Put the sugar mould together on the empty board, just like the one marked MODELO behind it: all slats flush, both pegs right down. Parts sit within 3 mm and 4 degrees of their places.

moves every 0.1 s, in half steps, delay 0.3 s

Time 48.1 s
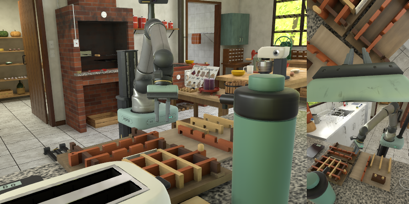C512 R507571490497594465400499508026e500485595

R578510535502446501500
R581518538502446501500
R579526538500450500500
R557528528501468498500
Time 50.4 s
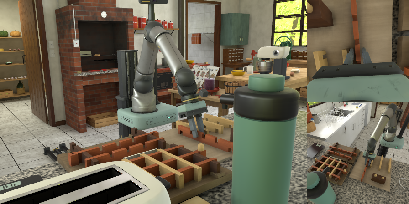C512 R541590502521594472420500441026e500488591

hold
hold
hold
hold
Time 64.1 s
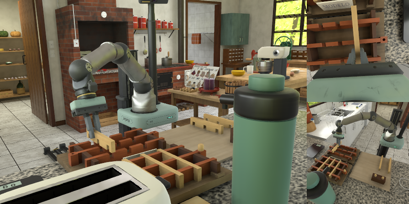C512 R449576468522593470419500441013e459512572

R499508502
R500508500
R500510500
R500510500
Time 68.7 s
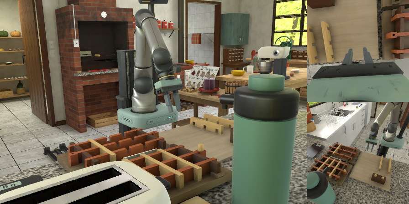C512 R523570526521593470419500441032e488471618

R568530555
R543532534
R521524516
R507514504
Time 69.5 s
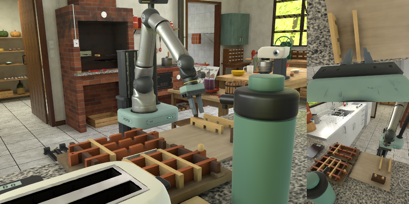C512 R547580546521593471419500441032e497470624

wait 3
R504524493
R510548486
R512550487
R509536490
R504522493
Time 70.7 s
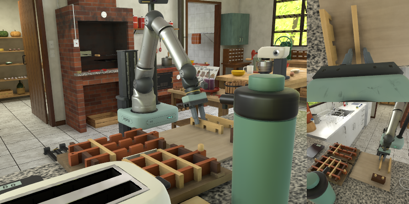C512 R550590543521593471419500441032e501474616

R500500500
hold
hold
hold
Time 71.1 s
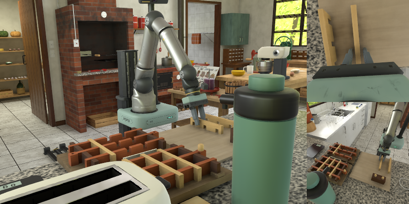C512 R550591543521593471419500441018e502474615

hold
R500474500
R495450497
R465442474
R435446450
R414460434
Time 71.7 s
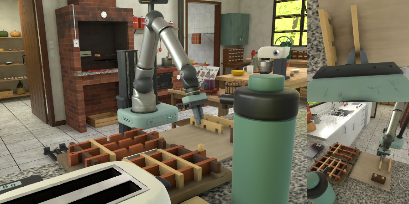C512 R550589543521593471419500441013e501473616

R405476429
R402486426
R401488428
R403490429
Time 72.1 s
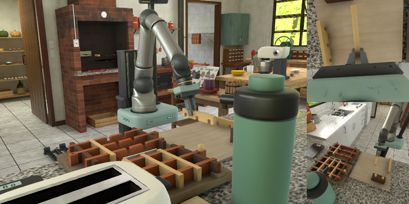C512 R540578535521593471419500441013e494471618

R404490427
R404490427
R402488426
R402488426
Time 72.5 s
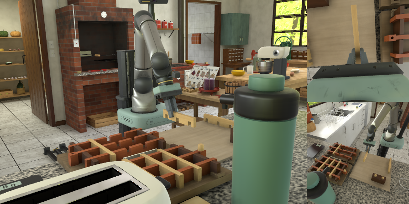C512 R515574517521593471419500441013e487474610

R402490426
R402492426
R402496426
R403504429
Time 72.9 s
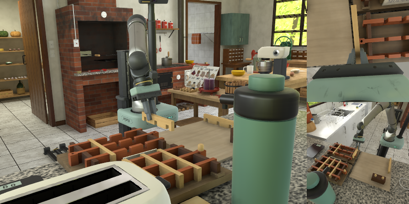C512 R494572500521593472419500441013e479480600

R410512433
R436518452
R465522474
R487518488
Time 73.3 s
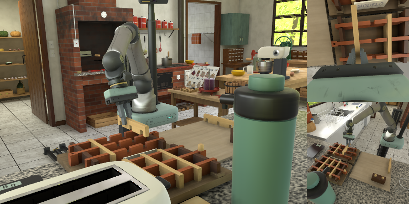C512 R475571486521594472419500441013e470491587

R495510495
R500504500
R500502500500498500500
hold
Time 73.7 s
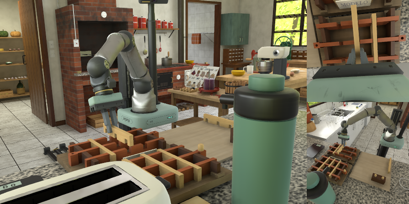C512 R462576477521593471419500441013e465499580

R500500500500500500500
hold
hold
hold
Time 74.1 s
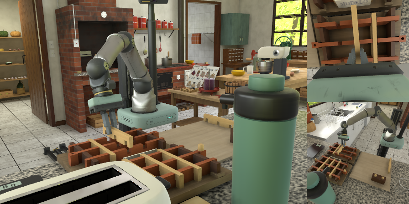C512 R462576477521593472420500440013e465499580

R500502500
R499504502
R501508502
R502508501
R500510500
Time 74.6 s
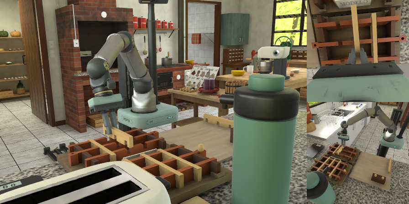C512 R462576477521593471419500441013e465499580

R500510500
R500510500
R500510500
R500510500
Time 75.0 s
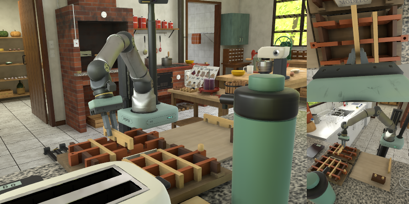C512 R462578477521593471419500441013e465499580

R500508500
R500508500
R500510500
R500510500
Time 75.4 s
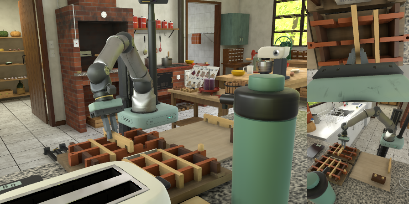C512 R462580477521593471420500441013e464500579

R500510500
R500510500
R499512502
R500510500
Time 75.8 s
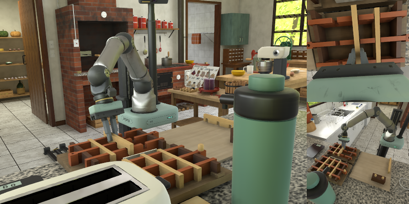C512 R462583477521593471419500441013e464501579

R500510500
R500510500
R500510500
R500506500
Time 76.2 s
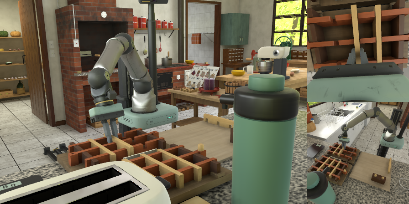C512 R462585477521593471419500441013e464501578

hold
hold
R500502500500502500519
hold
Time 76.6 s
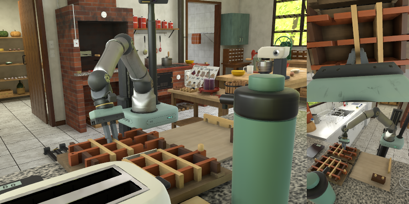C512 R462587477521593471419500441013e464502578

hold
hold
R500498500
hold
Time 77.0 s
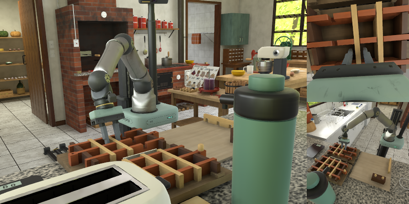C512 R462587477521593471419500441032e464502578

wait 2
R500478500
R503450503
R519424515
R539414531
R565432552
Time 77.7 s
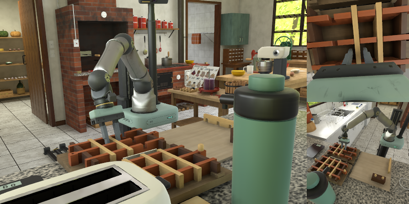C512 R462585477521593471419500441032e464501578

R586460566
R595482573
R595496577502498501500
R595504577
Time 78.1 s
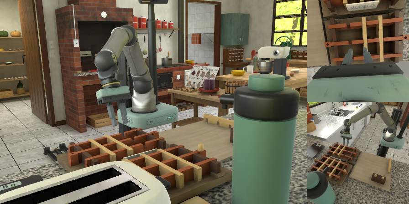C512 R471569484521593471419500441032e469490588

R596506575
R596506575
R595506577
R595506577502500501500
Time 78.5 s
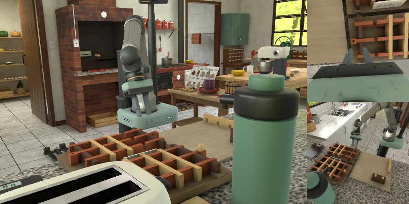C512 R492567501521593471419500441032e478479602

R596508575
R596508575
R594506575
R596506575
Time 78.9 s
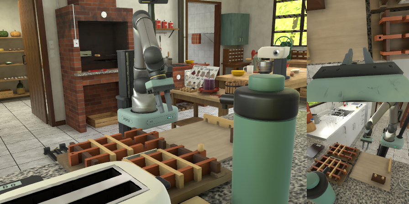C512 R513569518521594471419500441032e486473614

R596508575
R595508577
R593512577
R592520574
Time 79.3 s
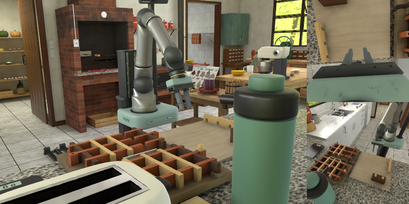C512 R535570534521594472419500441032e491470623

R585528568
R562530547
R535528526
R514520510
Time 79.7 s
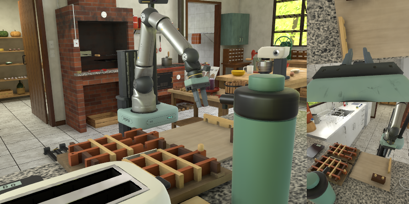C512 R556573552521594472419500441032e497469628

R505512503
R500506500500500500500
hold
hold
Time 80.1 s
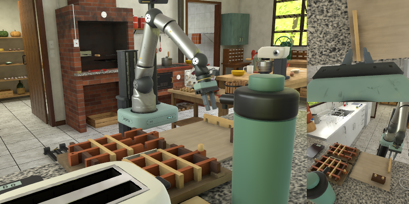C512 R565579559520594472419500441032e502470627

hold
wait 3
R504524493
R510546486
R512548487
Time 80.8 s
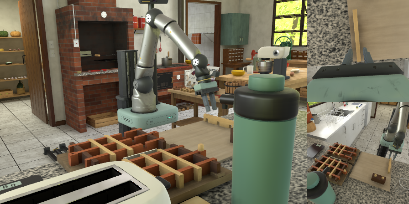C512 R565580559521594472419500441032e502470626

R509536490
R504522493
R501512496
R500504500
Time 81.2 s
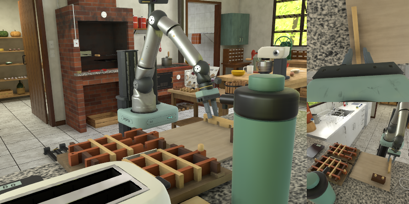C512 R567588556520594472419500441032e506473621

R500502500
R500500500500500500468
R500500500
hold
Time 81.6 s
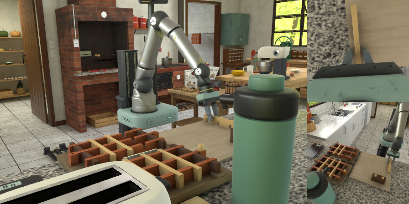C512 R567591556520594472419500441032e508474619

hold
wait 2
R500474500
R495450497
R464440474
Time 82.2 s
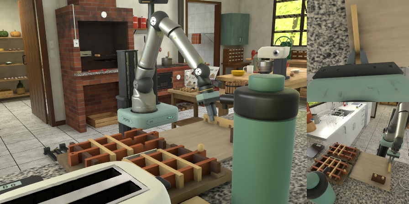C512 R567591556521594472419500441013e508474619

R431444447
R409460430
R404476427
R400484424
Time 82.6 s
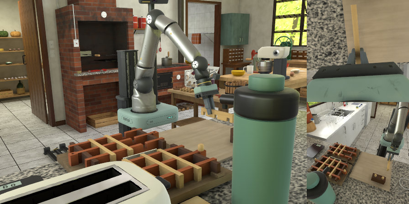C512 R562580551520594472419500441013e503472622

R398488423e462506471
R398490423e461508467
R396490423
R398490425
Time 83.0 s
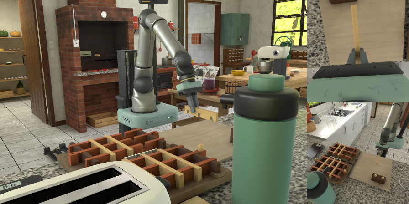C512 R540575535521594472419500441013e494471620

R398490425
R398490423
R400490424
R400492426
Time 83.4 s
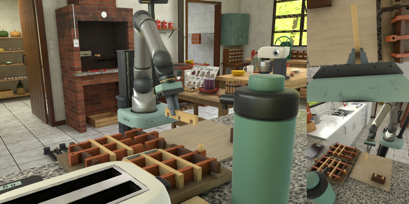C512 R517573518521594472419500441013e486473612

R398494425
R398500423
R404508427
R429518446
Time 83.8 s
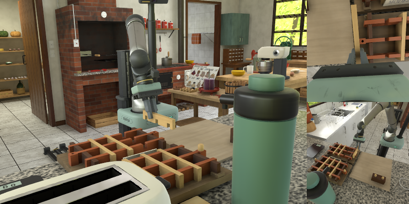C512 R495571501521594472419500441013e478479602

R457524468
R481520485
R493512494
R500504500
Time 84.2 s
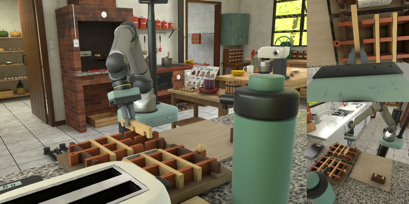C512 R477573488521594473419501441013e469488590

hold
R502500501
hold
hold
R500500500
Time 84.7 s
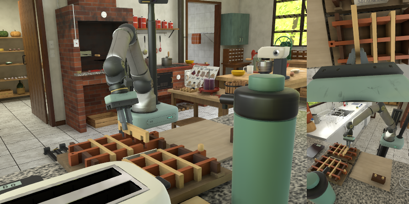C512 R475576486520594472419500441013e468490588

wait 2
R500502500
R498506499
R498510499
R500510500
R500510500
R500510500
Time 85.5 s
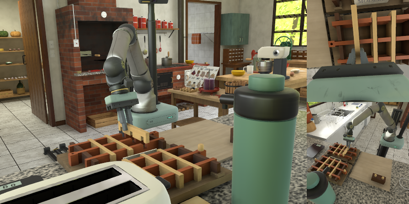C512 R475576486520594472419500441013e468491587

R500510500
R500510500
R500510500
R500510500
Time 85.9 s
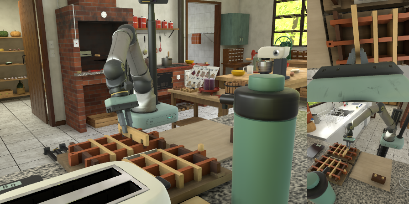C512 R475579486520594472419500441013e468491587

R500510500
R500508500
R500508500
R500510500
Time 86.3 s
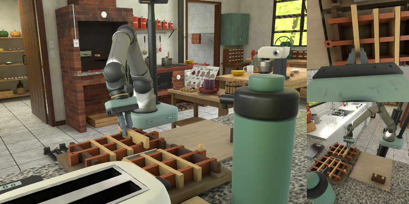C512 R475581486520594472419500441013e467492586

R500510500
R500510500
R500508500
R500508500
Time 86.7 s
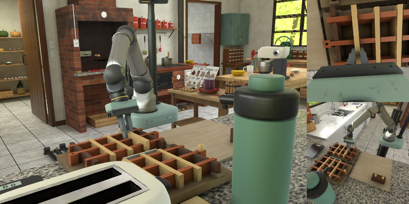C512 R475584486521594472419500441013e467493585

R500510500
R500510500
R500508500
hold
